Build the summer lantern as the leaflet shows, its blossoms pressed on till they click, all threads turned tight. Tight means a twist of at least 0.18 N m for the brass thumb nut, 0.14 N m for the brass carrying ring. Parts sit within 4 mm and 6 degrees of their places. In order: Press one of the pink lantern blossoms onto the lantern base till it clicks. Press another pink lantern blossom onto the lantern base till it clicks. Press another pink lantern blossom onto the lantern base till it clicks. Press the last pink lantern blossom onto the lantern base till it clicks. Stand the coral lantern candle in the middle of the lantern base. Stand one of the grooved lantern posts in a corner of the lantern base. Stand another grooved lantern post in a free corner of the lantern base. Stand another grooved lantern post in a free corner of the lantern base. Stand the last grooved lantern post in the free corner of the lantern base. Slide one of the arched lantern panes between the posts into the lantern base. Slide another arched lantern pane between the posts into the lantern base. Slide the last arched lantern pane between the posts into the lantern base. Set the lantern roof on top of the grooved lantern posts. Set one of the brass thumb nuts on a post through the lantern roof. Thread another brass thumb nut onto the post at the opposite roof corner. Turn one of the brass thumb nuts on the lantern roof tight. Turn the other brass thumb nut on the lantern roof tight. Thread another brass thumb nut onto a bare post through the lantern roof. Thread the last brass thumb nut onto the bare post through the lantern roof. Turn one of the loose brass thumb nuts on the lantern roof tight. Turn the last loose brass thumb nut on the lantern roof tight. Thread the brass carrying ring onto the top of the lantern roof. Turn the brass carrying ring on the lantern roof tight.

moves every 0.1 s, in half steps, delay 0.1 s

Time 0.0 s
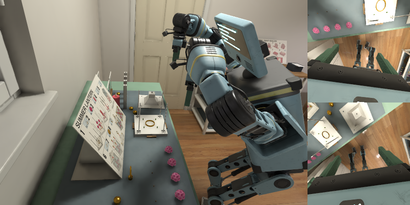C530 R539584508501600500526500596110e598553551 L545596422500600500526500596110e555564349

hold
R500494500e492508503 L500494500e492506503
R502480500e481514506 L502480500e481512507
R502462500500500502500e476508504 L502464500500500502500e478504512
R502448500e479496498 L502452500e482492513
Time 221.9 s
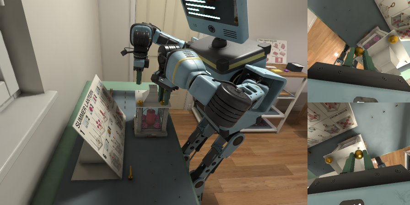C530 R490604469500600500506500600024e495553545 L520604426500600500433500574025e556562359

L521482549500464500500
R500500500 L520494545500464500500
L516512534500472500500
L507530517502486500500
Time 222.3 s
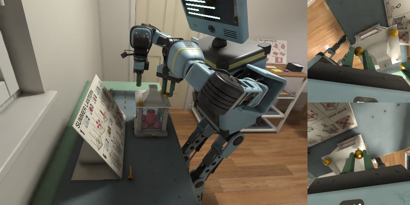C530 R490606469500600500506500600024e495554546 L525601437500600500415500553025e551557365

L503532506
L500516500
hold
L500500500
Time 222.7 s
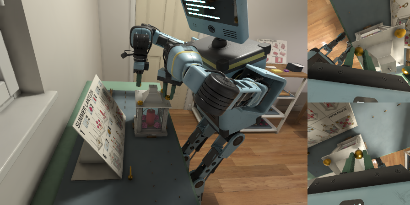C530 R490606469500600500506500600024e494554546 L526606439500600501412500547025e550559366

hold
R500506498 L500506500e500496502
R502518498502500498500e499502496 L500516502
R502524500 L500522502
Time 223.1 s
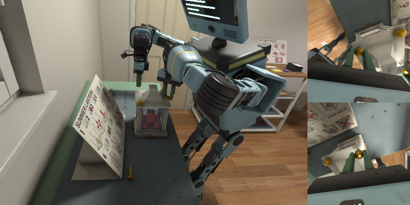C530 R490607468500600500506500600024e494555545 L526607439500600500412500547025e550559366

R500522500 L500522500
R500520500 L500520500
R500516500 L500516500
R500510500 L500510500
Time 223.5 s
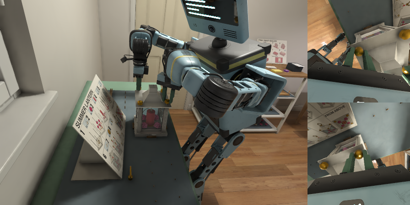C530 R490612468501600501506499600024e494557545 L526612439500600501412500548025e550561366

R500506500
L500502500
hold
hold
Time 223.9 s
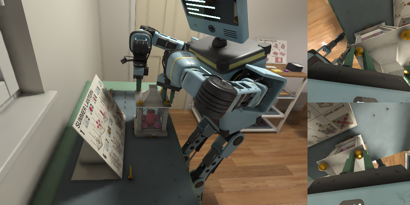C530 R490613468501600500506499600024e494557545 L526613439500600501412500547025e550562366

hold
R500502500500514500500 L498504500500514500500
R500506500500534500500 L498508500500534500500
R500504500500556500500 L498506500500564502500
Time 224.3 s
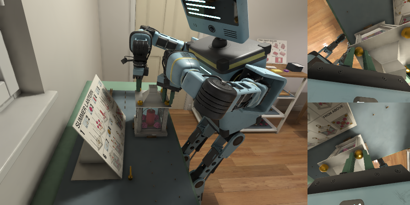C530 R490613468501600500514500599024e494557545 L526613440501600501416500554025e549562366

R500504500502576498500e504486497 L498506500500592502500
R500504500502584500500 L498504500500604500500
R498504500500586500500 L498504500500606500500e496514501
R498504500500586500500 L498504500500606500500
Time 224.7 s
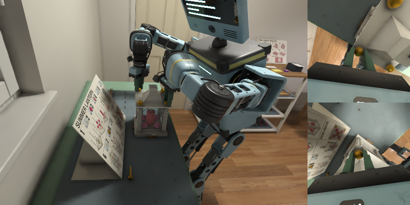C530 R490613468501600501564499577024e494555545 L526613439500600500468500595025e548565366

R498504500500586500500 L498504500500606500500
R498504500502586500500 L498504500502606500500
R498504500502586500500e506482497 L498504500500606500500e498514498
R498504500502586500500 L498504500500606500500
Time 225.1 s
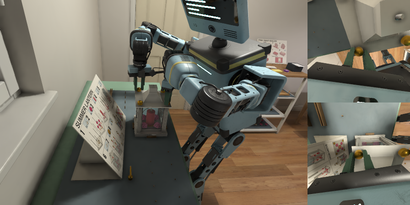C530 R491613468501600500598498522024e495552545 L526613439500600500546499589025e548569366

R498504500500588500500 L498504500500608500500
R498504500500586500500 L498504502500608500500
R498504500502586500500e507480495 L498504502502606500500e498512500
R498504500502586500500 L498504502502606500500
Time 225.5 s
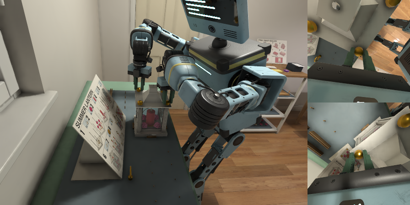C530 R491613468502600500591499459024e496549545 L526613439500600500596500529025e547572366

R496504501502586500500 L498504502500606500500e502496498
R496504501500586500500 L498504502500606500500e504486497
R496504501500588502500 L498504502502608500500
R496504501502588502500 L500504502502606500500
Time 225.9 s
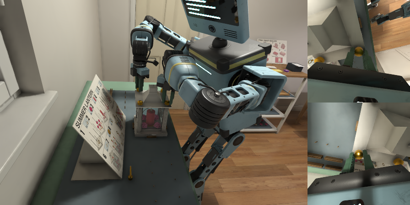C530 R491613468502600500547499412024e498544544 L526613439500600500588500452025e547571366

R496504501502586500500 L500504502500606500500e498512500
R496504501502586500500 L500504502500606500500e500502498
R496504501502586502500e512474490 L500504502502608500500e504486497
R496504501502586502500 L500504502500606500500
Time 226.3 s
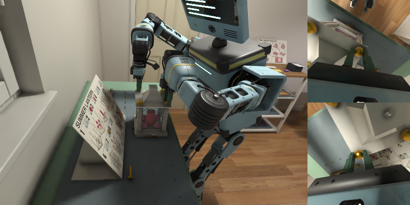C530 R491613468502600500484500401024e500540543 L526613439500600500527500404025e547573366

R496504501502586500500 L500504500500606500500e500506500
R496504503502588500500 L500504500502606500500
R496504503502588500500 L500504500500606500500
R496504503502586500500 L500504500500608500500e496514503
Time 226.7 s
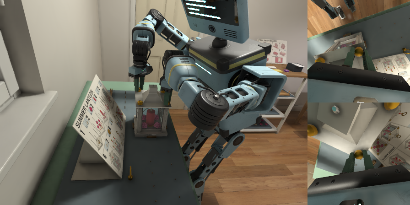C530 R491613468502600500427501431024e503535541 L526613439500600501449500414025e547573366

R496504503502580500500e518474485 L500504500500600498500
R496504503502550500500 L500504500500562500500
R496502503502518500500 L500504500500522500500
R496502503502504500500
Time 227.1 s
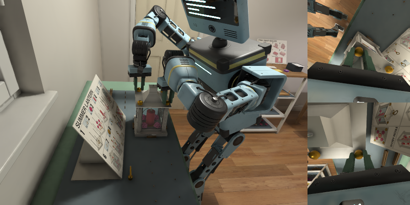C530 R491613468501600500404501471024e506530539 L526613440499600501411500455025e547575367

hold
L498500500500500500500
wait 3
R498504502500484502510 L500502500500484500510
R498504502500464502507 L500504500500464498506
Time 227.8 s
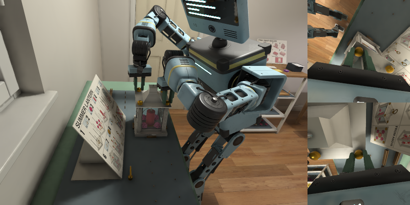C530 R491613468501600500405501470025e506530538 L526613440500600501411500454025e546575367

R500502502500434502500 L500504500500434498500
R500500500500408502500 L500500500500408500500
R502502500500396500500 L500500500500396500500e504484497
R500502500500394500500 L500500500500394500500
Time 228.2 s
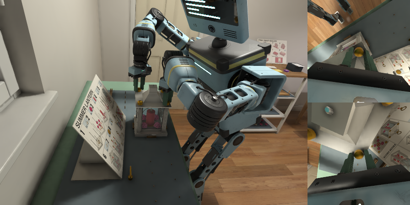C530 R491614468500600500443500418031e503536541 L526614440500600501457501410031e547573366

R500500500500394500500 L500500498500394500500
R500500500500394500500e489520508 L500500498500394500500
R500500500500394502500 L500500500500392500500
R500500500500394502500 L500500502500392498500e502482500
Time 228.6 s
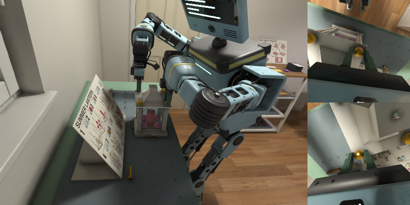C530 R490613468500600500510500401031e500540543 L526614439500600501527501404031e548571366

R500502500502394500500 L500502500500394498500
R498502500502392500500 L500500500500394500500
R500500500500394500500 L500500500500394500500
R500500500500394500500e493518505 L500500500500392500500e504482499
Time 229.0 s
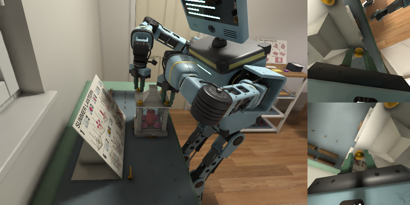C530 R490613468500600500585500447031e497547544 L526614439500600501592500462031e548567366

R500500500500392500500 L500500500500392500500
R500500500500394500500 L500500500500394500500
R500502500500394500500e494518503 L500500500500394500500e504484499
R500500500500394500500 L500500500500394498500
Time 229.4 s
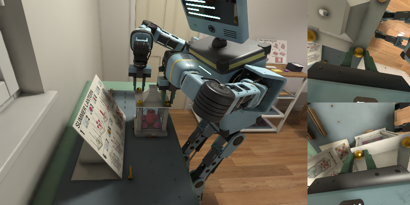C530 R490614468500600500597500525031e496551545 L526614439500600501591500541031e549564366

R500500500500394500500 L500500500500394498500
R500502500500394500500 L500500502500394500500e504480501
R500500500500394502500 L500500500500394500500
R502500500500394500500e496514501 L500500500500394500500
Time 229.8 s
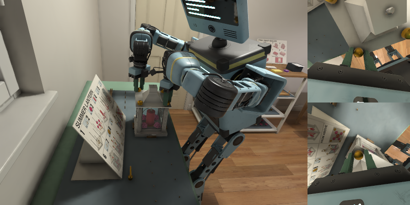C530 R490613468500600500549500587031e494555546 L526614439500600500533500594031e550559366

R500502500502394500500 L500500500500394500500
R500500498500392500500 L500500500500392500500e506478501
R500500500500392500500e496514501 L500500500500392500500
R500500500500394500500 L500500500500394500500
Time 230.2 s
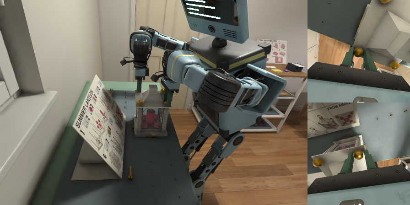C530 R490614468500600500470500596031e493559546 L526614439500600500454500589031e551555366

R500500500500394502500 L500498502500394500500
R500502500500394502500e498508498 L500500500500394500500e509478504
R500500500500394500500 L500500500500394500500
R500500500502400500500 L500500500500400500500
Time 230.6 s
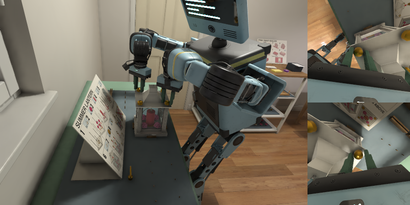C530 R491613468500600500411500545031e493561546 L526614439500600500404500529031e552550367

R500502500502438500500 L500500500500438500500
R500500500500478500500 L500500500500480500500
R500500500
hold
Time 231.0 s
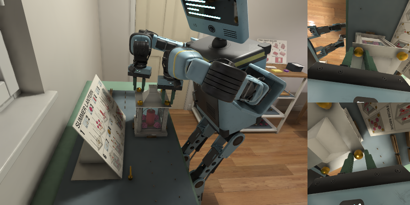C530 R490614468500600500402500517031e492563545 L526614440500600500400500501031e553549368

R500500500500510500483 L500500500500508500484
R500500500500548500500 L500500498500546500500
R500500500500586500500e504484501 L500500498500586502500e495514493
R500500500500604500500 L498500498500606500500
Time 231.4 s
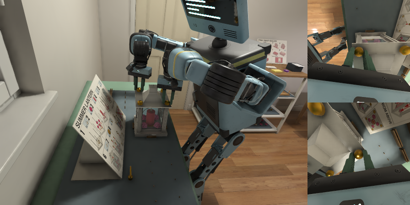C530 R491614468500600500409500541025e493563545 L526614440500600500403500525025e552550367

R498500500500610500500 L498500498500610500500
R498500500500610500500 L498500498500610500500e497516494
R498500500500610500500 L498500498500610500500
R498500500500610500500e505482503 L496500499500608502500
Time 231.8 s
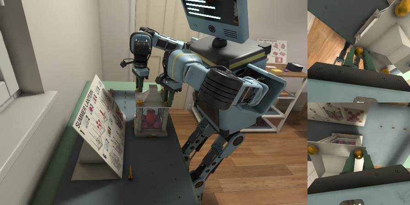C530 R491614468500600500478500598025e493559545 L527614439500600500462500593025e551556366

R498500500500610500500 L496500501500608502500
R498500500500608500500 L496500501500610500500
R498500502498608500500e506480501 L496500501500610500500e496516499
R498500502498610500500 L496500501502610502500
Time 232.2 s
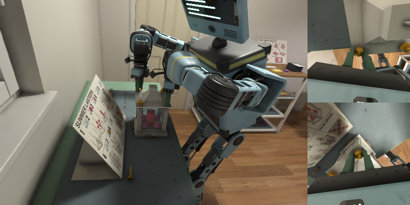C530 R491614468500600500548500588025e494556545 L527614439501600500533500594025e550560366

R498500502500610500500 L496500503502608502500
R498500502500610500500e508478499 L496500503500610500500e494516501
R498500502500610500500 L496500503500610500500
R498500502500608498500 L496500503500610500500
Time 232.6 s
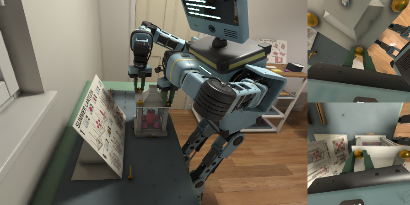C530 R491614468500600500599500513025e496551545 L526614439500600500595500530025e549564366

R499500504500608500500e508478499 L499500504502610500500e496514501
R501500504500610500500 L499500504502610500500
R501498504500610500500 L499500504502610500500
R501498504500610500500e511474494 L501500504500610502500e496514503
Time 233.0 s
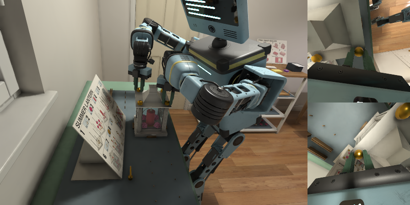C530 R490614468500600500583500444025e497547544 L526614439500600500591500459025e548567366

R500498502500610498500 L500500502500610502500
R500498502500610498500 L500500502500610500500
R500498502500610498500e513472494 L500500502502610500500e498514500
R502498502500610500500 L500500502502610500500
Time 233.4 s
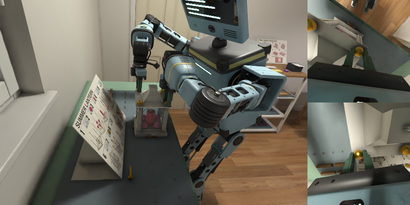C530 R490614468500600500514500401025e499542543 L526614439500600500531500405025e547570366

R502498502500608500500 L502500502500608500500
R502498502500608500500 L502500502500610500500
R502498502500610500500 L502500500500610500500e498510500
R500498500500610500500e520468486 L502500500500610500500
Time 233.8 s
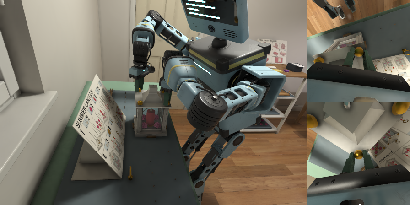C530 R490614468500600500437500423025e502536541 L526614440500600500451500413025e547574367

R500498500500602500500 L502500500500602500500
R500498500500564500500 L502500498500564500500
hold
R500498500500504500500 L500500498
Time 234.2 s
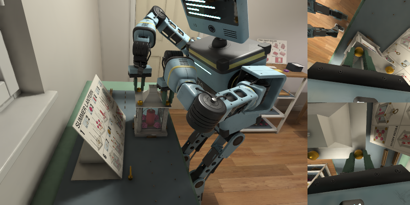C530 R491614468500600500404500471025e506531539 L526614440500600501410500455025e546576367

L500500498500500500500
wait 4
R500496500
hold
hold
R500496498500454500510 L500500498500452500510
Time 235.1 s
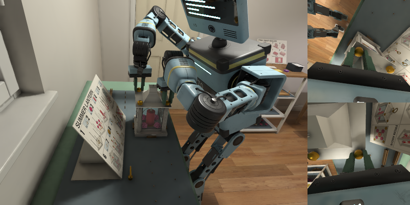C530 R491614468500600500404500472025e506531539 L526614440500600501410500456025e546576367

R500496498500406500506 L500500498500406500506
R500498500500390500500 L500500500500390500500e504482497
R500502502500392500500 L500500500500390498500
R502502502500392500500e488522510 L500498500500390500500
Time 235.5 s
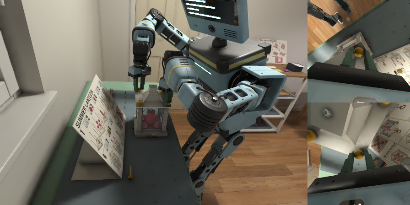C530 R490613468500600500433500426031e503535541 L526614439500600501447500415031e547574366

R502502500500390500500 L500500500500392500500
R500500498500390502500 L500500500500392500500
R500500500500392502500 L500500500500390500500e504482497
R500500500502392500500 L500500500500390500500
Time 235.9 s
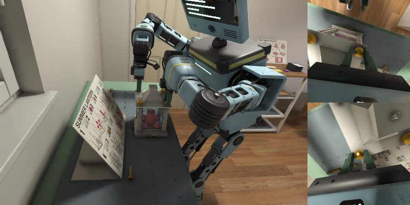C530 R490613468500600500510500400031e500541543 L526614440500600501526501404031e547571366

R500500500502392500500e490522502 L500498500500392500500
R500500500500390500500 L500498500500390500500
R500500500500390500500 L500500500500390498500
R500504500500390500500e493518505 L500502500502392498500
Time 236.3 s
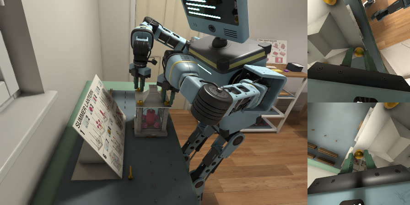C530 R490613468500600500580500440031e497546544 L526614439499600500589501455031e548567366

R500500500500390500500 L500500500500390500500e504480499
R500498500500392500500 L502500500500390500500
R500498500500392500500 L500498502500392500500
R500500500500390502500 L500500500500392500500
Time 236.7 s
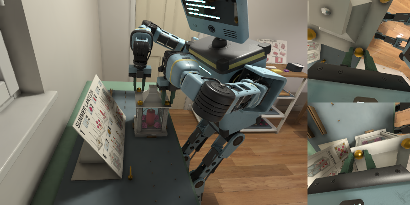C530 R491613468500600500598500518031e496551545 L526614439500600501594500535031e549564366

R500502500500390500500e494516501 L500500500500390500500e506478501
R500500500500390500500 L500500500500390498500
R500498500500392500500 L500498500500390500500
R500502500500392500500 L500500500500390500500
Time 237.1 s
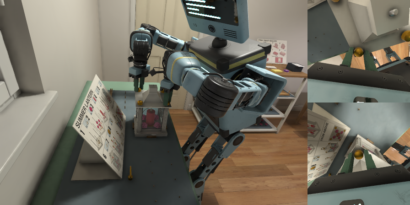C530 R491613468500600500543500590031e494556545 L526614439500600500527500596031e550559366

R500500500500390502500e496512499 L500500500500392500500e507478503
R500500500502390502500 L500500500500392500500
R500500500500390500500 L500498500500390500500
R500502500500392500500e498512500 L500500500502390500500e505478503
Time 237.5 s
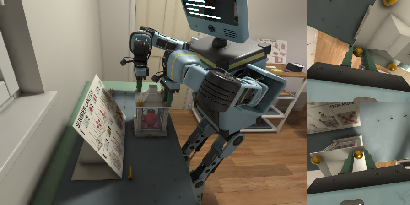C530 R490613468500600500463500593031e493560545 L526614439500600500448500585031e551555366

R500500500500390500500 L498500500502390500500
R502498500500390500500 L500500500500392500500
R500500500500400500500 L500500500500400500500
R498500500500438502500 L500500500500436500500
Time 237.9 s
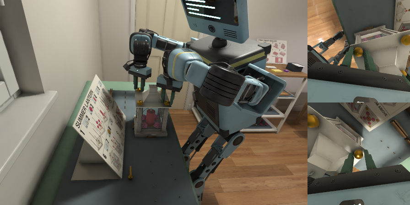C530 R491613468501600500411501545031e493562545 L526614439500600501404500529031e552551367

R500502500500478502500 Le502492502
Re502492498
hold
R500498500500500500500
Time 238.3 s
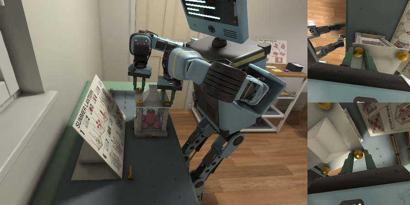C530 R491614468500600500402500518031e492563545 L526614439500600501400500501031e553549367

hold
R500500500500508500484 L500500500500508500484
R500498500500546500500 L500498500500546500500
R500500500500588500500 L498500500500586500500
